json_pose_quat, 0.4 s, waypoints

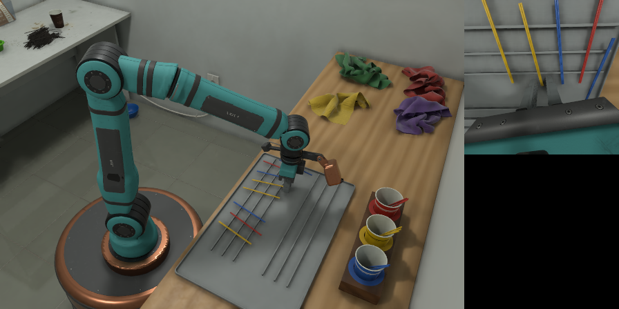R 423 421 20, 0 0 -100, -57 82 0, 19. Camera 1030 -277 977, -59 46 -67, 61 79 0
{"arm": {"position": [0.423, 0.421, 0.020], "rotation": [0.000, -0.300, 0.954, 0.000], "gripper": 0.019}}

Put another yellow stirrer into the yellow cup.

{"arm": {"position": [0.423, 0.421, 0.019], "gripper": 0.007}}
